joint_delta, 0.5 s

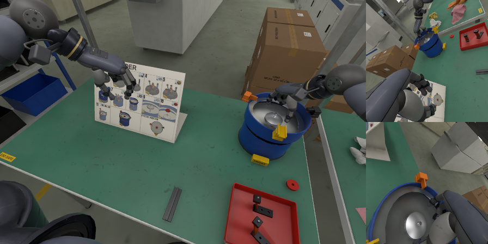R joints 76 37 -71 82 73 -61 1, 657 -144 1014, 4 -4 -100, 76 65 1, 55, tips 15 -1 125, 15 94 126, 7 44 74, -10 40 64, -22 39 59. L joints 72 87 -53 116 113 -74 -25, 419 329 1133, 0 0 -100, -57 82 0, 25, tips 15 -27 124, 23 -67 125, 6 -67 125, -10 -41 66, -22 -39 60. Torso joints 729. Base. Head 20 48. Camera 124 27 1439, 63 23 -74, 34 -94 0

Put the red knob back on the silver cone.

R515535519544528468498494t499500500i499500500m499500500r500500503l501499501 L500501500502500500501501t500501500i500500500l500500499
